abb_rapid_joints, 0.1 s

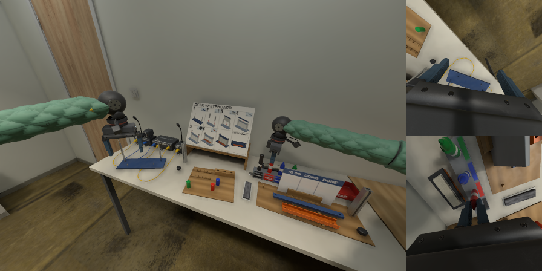R joints 86 79 -84 111 89 -91 -13, 662 -539 129, 0 0 -100, -70 72 0, 12. L joints 100 48 -88 111 -80 97 -116, 716 186 262, 0 0 -100, 0 100 0, 110. Torso joints 589. Base. Camera 151 -24 580, 88 -21 -44, -23 -97 0
T_ROB_R: MoveAbsJ [85.6,79.1,-84.4,110.8,89.2,-91.2,-12.6], vmax, fine, tool0;
T_ROB_R: g_MoveTo 12.4;
T_ROB_L: MoveAbsJ [100.3,47.5,-87.6,110.7,-80.2,96.7,-116.0], vmax, fine, tool0;
T_ROB_L: g_MoveTo 110.0;
Set_torso [588.6];
Set_base [0.0,0.0,0.0];

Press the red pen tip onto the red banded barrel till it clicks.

T_ROB_R: MoveAbsJ [84.7,79.1,-84.7,110.9,88.3,-90.3,-12.5], vmax, fine, tool0;
T_ROB_R: g_MoveTo 0.3;
